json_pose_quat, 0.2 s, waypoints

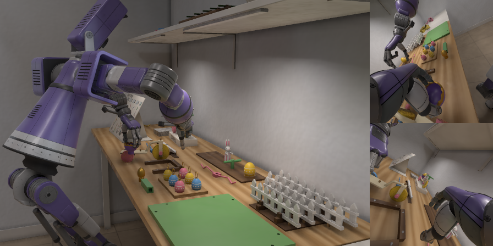R 399 -273 137, 35 24 -91, 74 53 42, 65, tips 15 7 124, 24 87 125, 6 87 125, -10 40 66. L 293 -33 104, 1 0 -100, 0 100 0, 55, tips 15 -12 125, 24 -82 125, 6 -82 125, -10 -42 56. Base. Camera -693 -1308 476, 72 68 -17, 69 -73 0
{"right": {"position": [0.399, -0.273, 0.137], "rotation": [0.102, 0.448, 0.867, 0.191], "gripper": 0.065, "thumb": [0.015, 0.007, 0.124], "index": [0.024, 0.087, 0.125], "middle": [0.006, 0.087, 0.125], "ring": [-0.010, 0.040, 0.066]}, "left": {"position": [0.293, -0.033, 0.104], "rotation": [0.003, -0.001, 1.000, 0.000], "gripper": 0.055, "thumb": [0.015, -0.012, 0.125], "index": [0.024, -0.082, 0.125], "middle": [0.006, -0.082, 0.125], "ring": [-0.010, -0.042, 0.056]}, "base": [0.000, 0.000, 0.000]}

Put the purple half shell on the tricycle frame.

{"right": {"position": [0.399, -0.272, 0.137], "middle": [0.006, 0.087, 0.126], "ring": [-0.010, 0.040, 0.065]}, "left": {"position": [0.306, -0.009, 0.124], "rotation": [0.000, 0.068, 0.998, 0.003], "gripper": 0.040, "thumb": [0.016, -0.030, 0.122], "index": [0.023, -0.072, 0.124], "middle": [0.006, -0.073, 0.124]}}
